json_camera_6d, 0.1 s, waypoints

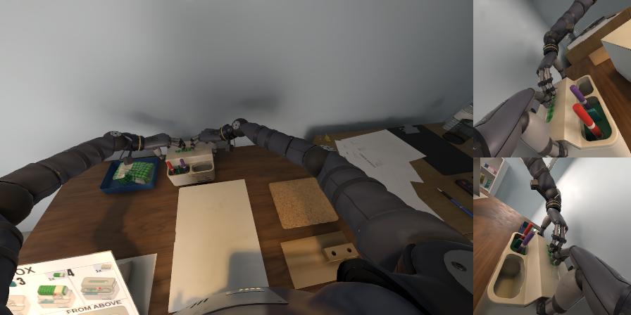R -155 -33 731, -37 56 74, -92 -35 -20, 82, tips 13 -4 123, 24 92 125, 6 93 125, -10 40 66, -21 39 60. L -278 -17 715, 33 47 82, -82 58 0, 82, tips 13 5 124, 23 -92 126, 6 -92 125, -10 -40 66, -22 -39 59. Base. Head -11 49. Camera 680, 0 -66 -75
{"right": {"position": [-0.155, -0.033, 0.731], "rotation": [-0.145, 0.750, -0.646, -0.916, -0.348, -0.199], "gripper": 0.082, "thumb": [0.013, -0.004, 0.123], "index": [0.024, 0.092, 0.125], "middle": [0.006, 0.093, 0.125], "ring": [-0.010, 0.040, 0.066], "little": [-0.021, 0.039, 0.060]}, "left": {"position": [-0.278, -0.017, 0.715], "rotation": [0.472, 0.669, -0.574, -0.817, 0.576, 0.000], "gripper": 0.082, "thumb": [0.013, 0.005, 0.124], "index": [0.023, -0.092, 0.126], "middle": [0.006, -0.092, 0.125], "ring": [-0.010, -0.040, 0.066], "little": [-0.022, -0.039, 0.059]}, "base": [0.000, 0.000, 0.000], "head": [-0.188, 0.851]}

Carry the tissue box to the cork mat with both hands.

{"right": {"position": [-0.078, -0.033, 0.725], "rotation": [-0.143, 0.744, -0.653, -0.910, -0.359, -0.210], "gripper": 0.065, "thumb": [0.021, 0.020, 0.123], "index": [0.024, 0.092, 0.125], "middle": [0.006, 0.093, 0.125], "ring": [-0.010, 0.041, 0.065], "little": [-0.021, 0.039, 0.059]}, "left": {"position": [-0.185, -0.021, 0.711], "rotation": [0.474, 0.662, -0.580, -0.813, 0.582, 0.000], "gripper": 0.065, "thumb": [0.021, -0.021, 0.124], "index": [0.023, -0.093, 0.126], "middle": [0.007, -0.092, 0.125], "ring": [-0.010, -0.040, 0.066], "little": [-0.021, -0.039, 0.058]}, "base": [0.000, 0.000, 0.001], "head": [-0.181, 0.849]}
